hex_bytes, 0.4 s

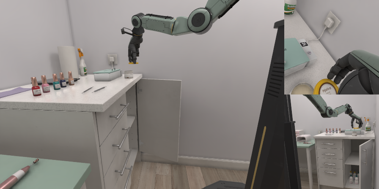R -63 24 1002, 0 100 0, -27 0 96, 65, tips 20 11 149, 31 95 150, 8 95 150, -14 51 68. Camera 527, -1 26 97, 100 3 0

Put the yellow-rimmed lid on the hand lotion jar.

9E778B98B7FF7E681F90A800800800800800800800800800800800800
